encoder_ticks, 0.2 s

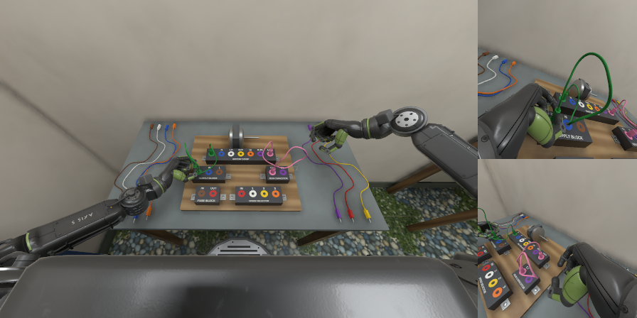R joints 32 71 -35 103 110 -56 0, 433 -260 151, -25 54 -81, 91 42 0, 12, tips 17 28 107, 17 66 108, 7 43 74, -10 40 66, -21 39 59. L joints 2 64 -45 120 -46 -13 165, 399 148 66, 24 -87 -43, -97 -24 -6, 1, tips 19 -35 106, 19 -56 108, 7 -46 63, -10 -43 56, -22 -42 51. Torso joints 427. Base. Head 0 56. Camera 90 -3 584, 56 0 -83, 0 -100 0
2412,2852,1650,3216,3301,1413,2047,12,17,28,107,17,66,108,7,43,74,-10,40,66,-21,39,59,2068,2774,1540,3411,1526,1903,3928,1,19,-35,106,19,-56,108,7,-46,63,-10,-43,56,-22,-42,51,427,0,0,2048,2049,2686

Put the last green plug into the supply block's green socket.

2414,2850,1649,3215,3298,1412,2050,11,17,28,107,18,65,108,6,43,74,-10,41,66,-21,39,59,2078,2774,1535,3405,1535,1908,3926,0,21,-59,90,25,-32,88,7,-46,63,-10,-43,55,-21,-42,51,427,0,0,2048,2050,2684
